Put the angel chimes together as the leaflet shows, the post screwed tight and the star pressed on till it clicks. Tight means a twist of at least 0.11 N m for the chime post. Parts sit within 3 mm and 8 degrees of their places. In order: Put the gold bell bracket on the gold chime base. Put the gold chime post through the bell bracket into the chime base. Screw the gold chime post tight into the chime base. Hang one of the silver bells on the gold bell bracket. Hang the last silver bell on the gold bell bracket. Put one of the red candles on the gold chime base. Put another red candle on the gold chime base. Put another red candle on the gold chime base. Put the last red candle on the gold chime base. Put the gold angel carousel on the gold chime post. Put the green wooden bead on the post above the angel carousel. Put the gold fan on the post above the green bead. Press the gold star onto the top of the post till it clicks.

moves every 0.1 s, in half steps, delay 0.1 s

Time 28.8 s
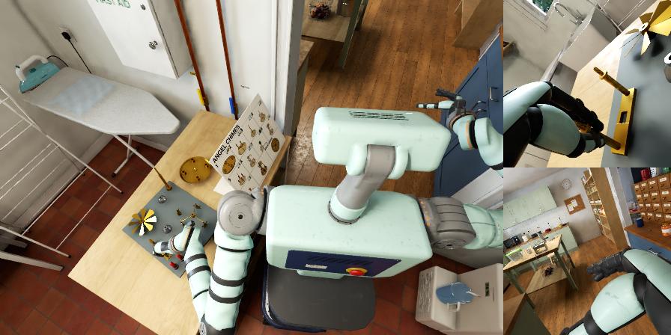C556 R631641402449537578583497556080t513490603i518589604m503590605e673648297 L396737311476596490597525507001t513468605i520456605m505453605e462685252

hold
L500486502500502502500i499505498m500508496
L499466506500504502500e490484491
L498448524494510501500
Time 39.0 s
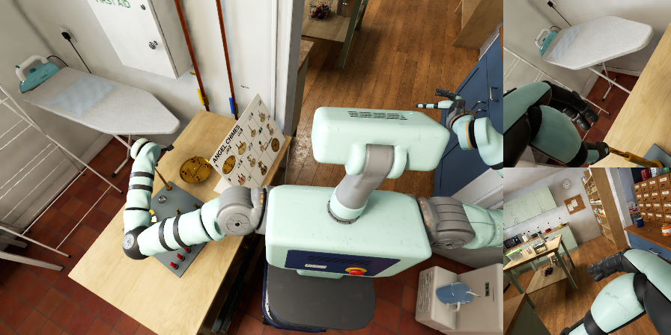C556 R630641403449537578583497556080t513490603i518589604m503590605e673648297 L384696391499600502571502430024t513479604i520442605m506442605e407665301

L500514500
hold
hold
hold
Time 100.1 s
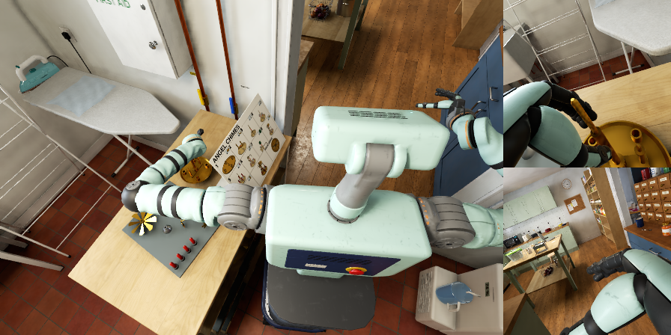C556 R631641403449537578583497556080t513490603i518589604m503590605e673647297 L411717414509592537599493492032t513483604i520439606m505438605e405653330

L500566500
L501574502e517570496
L501574502e526586488
L500568500e529582484
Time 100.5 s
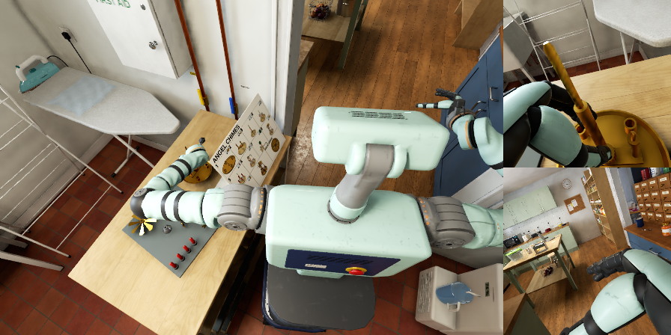C556 R630641403449537578583497556080t513490603i518589604m503590605e673647297 L412731414510590542600492495032t513483604i520439606m505438605e407664329

L500550498e523556491
L500530498
L500512498
hold
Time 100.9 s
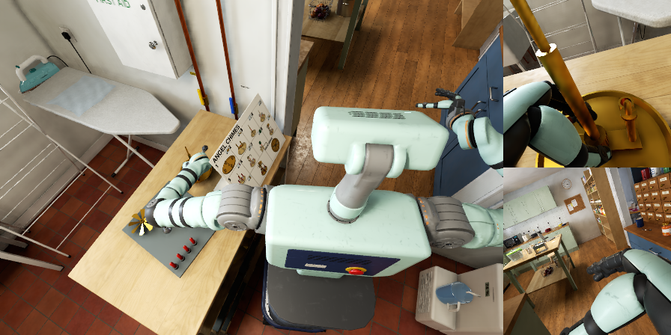C556 R630641403449537578583497556080t513490603i518589604m503590605e673647297 L412743414510590542600492495032t513483604i520439606m505438605e412677328

hold
Li500502500
Lt500495500i500506500m500505500
hold
Li500506500m500505500
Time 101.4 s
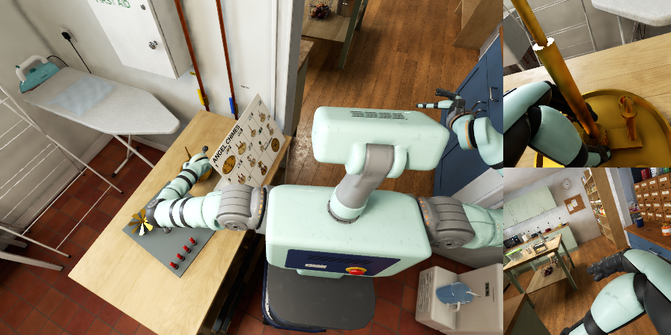C556 R631641403449537578583497556080t513490603i518589604m503590605e673647297 L412744414510590542600492495027t513481604i520442606m505440605e412677328

Lt500496500i500506500m500505500
Lt500501500i500506500m500505500
Li500507500m500505500
Lt500499500i500503499m500501500
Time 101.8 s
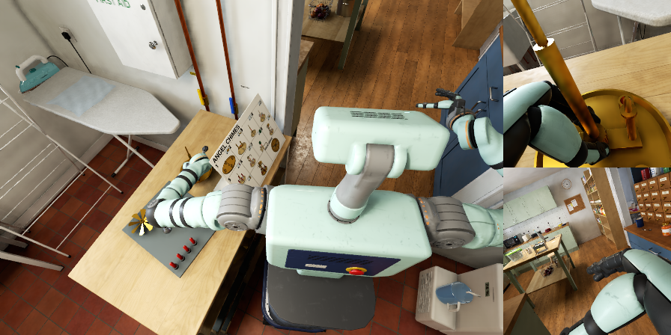C556 R631641403449537578583497556080t513490603i518589604m503590605e673647297 L412744414509590542600492495020t513480605i520447606m505446606e412677328

Lt501489498i499505498m500503499
Lt502480495i499508497m500506497
Lt502476492i498511496m499509496
hold
Li498513495m499511495
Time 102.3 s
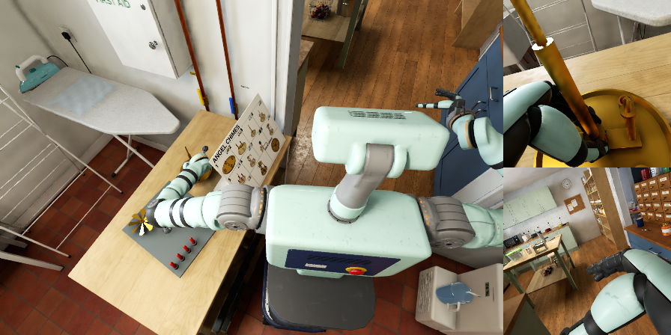C556 R631641403449537578583497556080t513490603i518589604m503590605e673647297 L412744414509590542600492495016t513477604i520449606m505447605e412677328

L499498498502508500500
L499498498500522500500
L499498498500532500500
L498498500500534498500
L498496500500534498500
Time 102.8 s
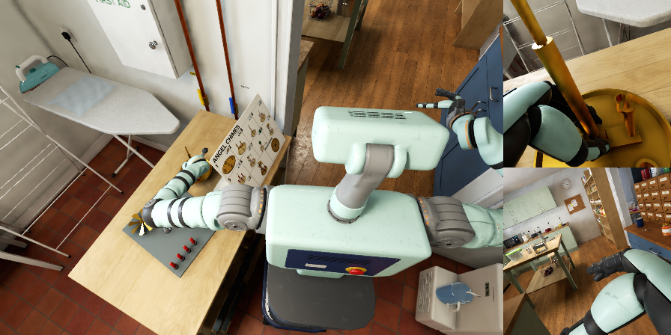C556 R631641403449537578583497556080t513490603i518589604m503590605e673647297 L412744414515590540598492481016t515477604i521450605m505447605e410674326

L500496498500534500500
L500496498500534500500
L500496500500534500500t498478492i497511496m500510496
L500496500502532500500
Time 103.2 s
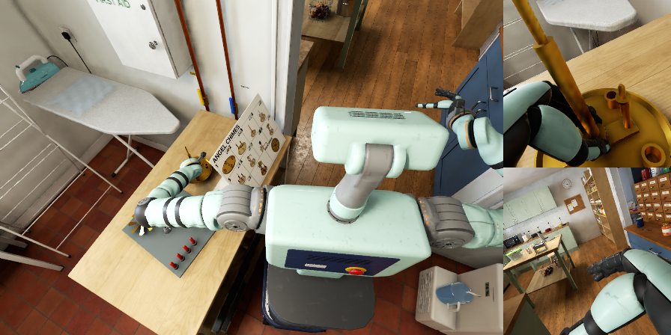C556 R630641403449537578583497556080t513490603i518589604m503590605e673647297 L411744414525590535590492457016t515477604i522450605m504447604e408668325

L500496498500532498500
L500496498500526500500
L500498498500512500500
hold
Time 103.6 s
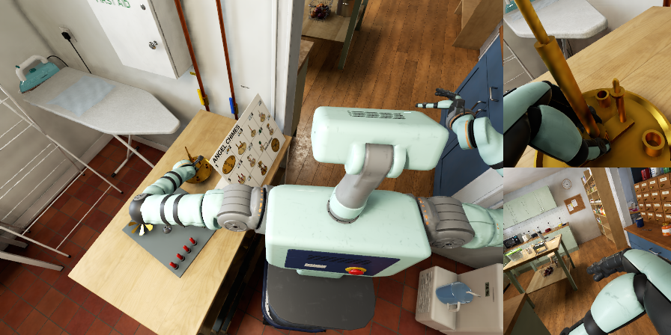C556 R630641403449537578583497556080t513490603i518589604m503590605e673647297 L411744414532590529578492438016t516477604i521449606m504448604e406663325

Lt496478492m501509497
Lt496479493m500509497
Lt498490497i498506498m500504498
Lt501500500i500499500m499500500
Lt500501500m500499500
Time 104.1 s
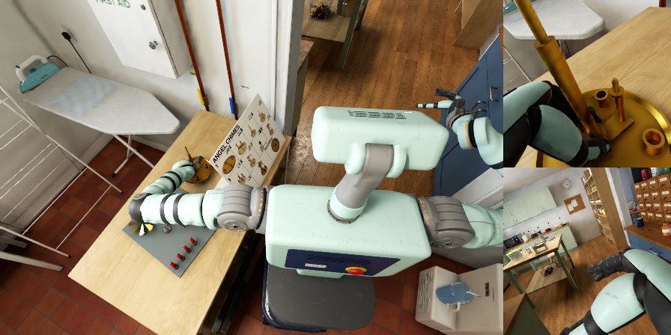C556 R630641403449537578583497556080t513490603i518589604m503590605e673647297 L411744414532590529578492438017t516477605i521449606m504447604e406663326

Lt500502500i500499500m500498500
L502496499t499502500i500498500m500497500
Lt499503500i500497500m500496500
Lt498503500i500492499m500494500
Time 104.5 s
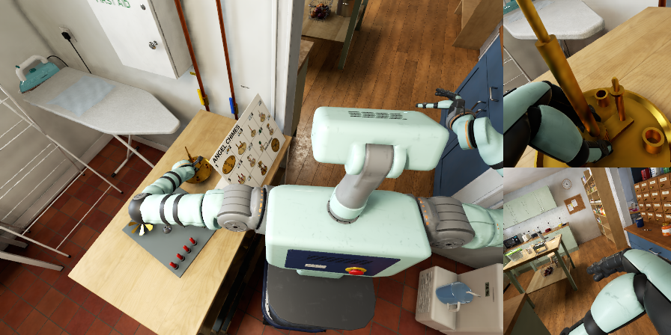C556 R630641403449537578583497556080t513490603i518589604m503590605e673647297 L411744414532590528578492437022t516480605i521446606m504445604e406662326

Lt498502500i499494500m501495501
Lt498500500i499496500m501498501
Lt498500500
L502498499500492500500i499501500e501502502
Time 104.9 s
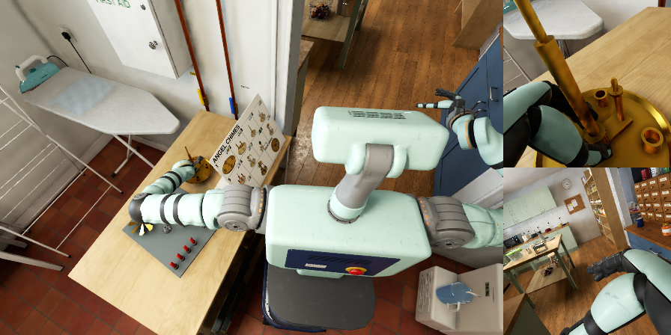C556 R630641403449537578583497556080t513490603i518589604m503590605e673647297 L412744414532590528578492437029t514482605i521440606m505440605e406662326

L504498499500478500500
L504496499500470500500
L502496499502468500500t500499500
L500496498502468500500
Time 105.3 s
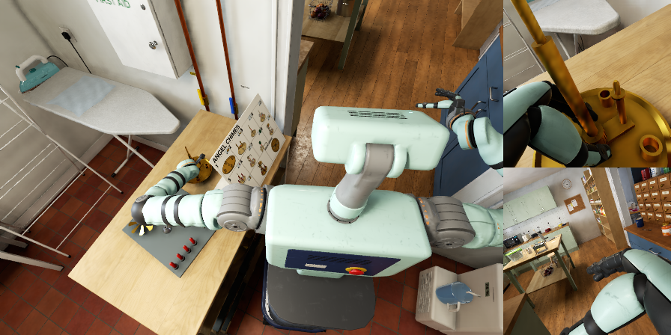C556 R630641403449537578583497556080t513490603i518589604m503590605e673647297 L412744414527590533587492451028t513482605i520441606m505441605e407665325

L500498498500466500500
L502498499500466500500
L502496499500468502500
L502496499500468502500
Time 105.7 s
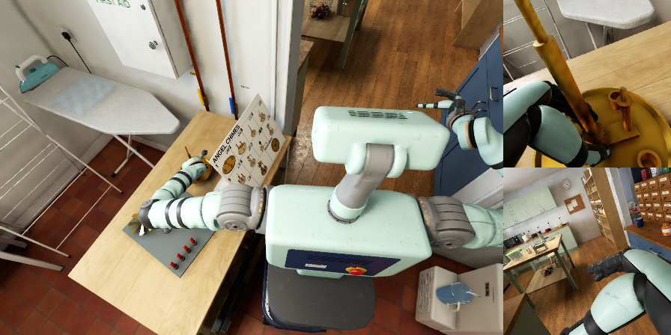C556 R630641403449537578583497556080t513490603i518589604m503590605e673647297 L412744414518590540596492475027t513481605i520441606m505441605e410672325

L502498499500468500500
L502498500500476500500
hold
hold
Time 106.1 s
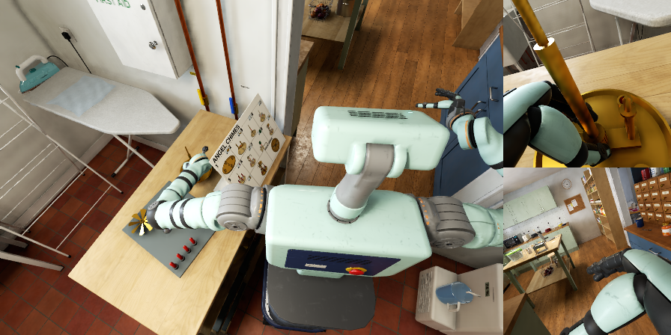C556 R630641403449537578583497556080t513490603i518589604m503590605e673647297 L412743414510590542599492494027t513481605i520441606m505441605e413678327

Lt500499500i500502500m500501500
Lt500495500i500506500m500505500
hold
Lt499495500i500506500m500505500
Lt499500500i500506500m500501500
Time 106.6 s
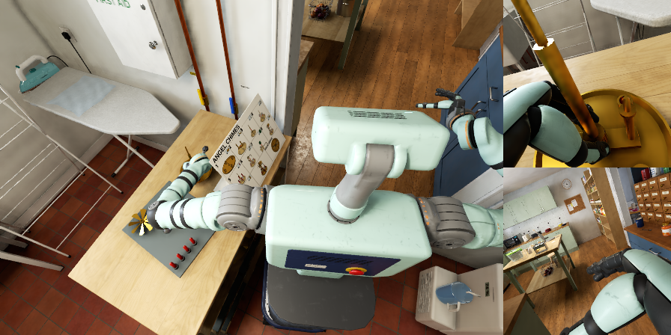C556 R630641403449537578583497556080t513490603i518589604m503590605e673647297 L412744414510590542599492494021t513478605i520445606m505444606e413678327

hold
Lt501491497i499505498m500505498
Lt502482494i499507496m500509496
Lt502476492i498510496m500512495
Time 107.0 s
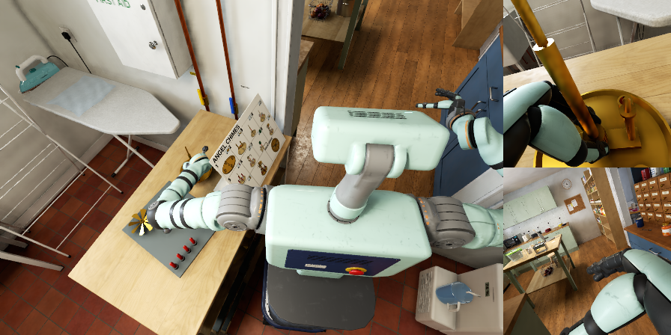C556 R630641403449537578583497556080t513490603i518589604m503590605e673647297 L412744414510590542599492494018t513477604i520448606m505445605e413678327

L502498499t502478492
hold
L500498500500508500500i498511496
L500498500500520500500t502479493
L500498500500530500500
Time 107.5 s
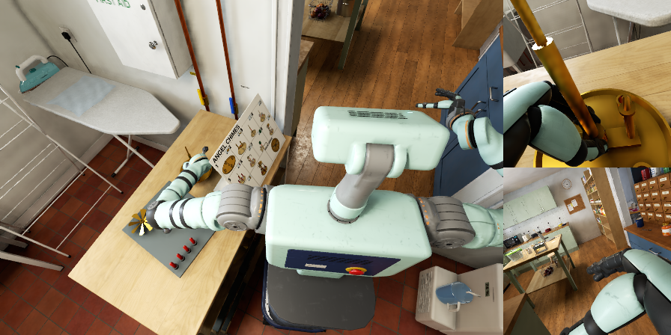C556 R630641403449537578583497556080t513490603i518589604m503590605e673647297 L412744414512590541599492489016t513476604i520448605m506445605e413678327

L500498500500534500500
L500498500502534500500t500481494i499510497m499510497
L500496500502532499500t499479492i499511496m499510496
L500496500500532498500
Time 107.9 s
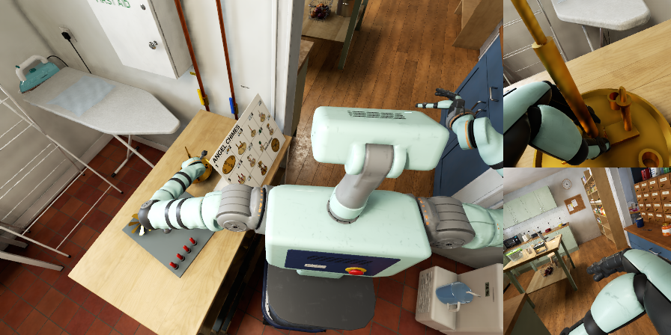C556 R630641403449537578583497556080t513490603i518589604m503590605e673647297 L412744414521590538594492465016t516476605i520448605m506446605e410672325

L500496500500534500500
L500496498500534500500
L500496498500532500500
L502496499500524500500t495480493i498509497m500509497
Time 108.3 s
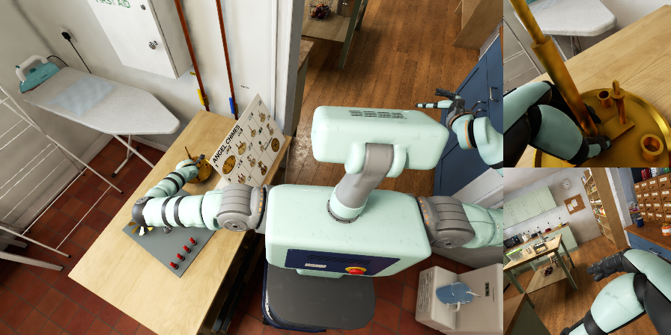C556 R630641403449537578583497556080t513490603i518589604m503590605e673647297 L412744415530590531582492444014t518475604i521449605m505446604e407666324

hold
L503496497500504498500t493480493
hold
hold
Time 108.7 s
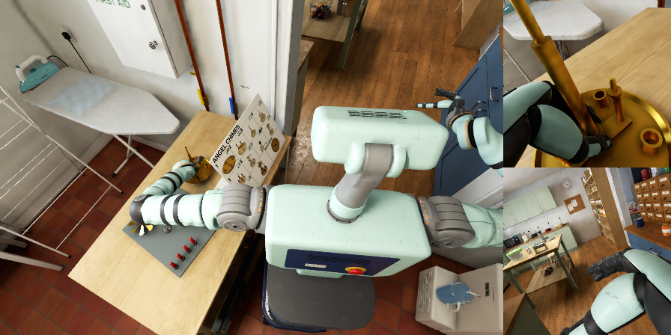C556 R630641403449537578583497556080t513490603i518589604m503590605e673647297 L412744415532590529577492437014t518475604i520449605m505446604e407664325

Lt495482493
Lt496491497i499504499m500504499
Lt500501500i500499500m500501500
Lm500499500
Lt500502500i500499500m500498500
Lt499502500i500498500m500497500
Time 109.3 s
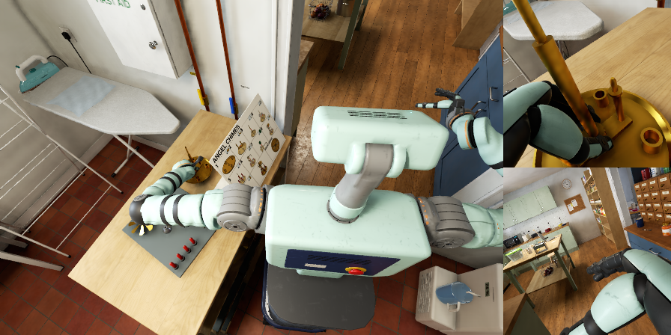C556 R630641403449537578583497556080t513490603i518589604m503590605e673647297 L412744414532590529577492437018t519476605i521447605m505445604e406663325

Lt499503500i500497500m500497500
Lt497504500i500494500m500494501
Lt496503500i499495500m501494501
Lt496502500
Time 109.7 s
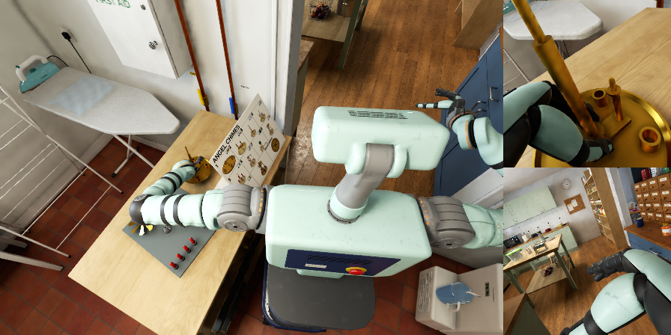C556 R630641403449537578583497556080t513490603i518589604m503590605e673647297 L412744414533590529577492437026t517479605i521442605m505440605e406663325

Lt497501500m501500500
L500496498500490500500t498501500m500502500
L500496498500478500500m500503500
L500496498500470500500
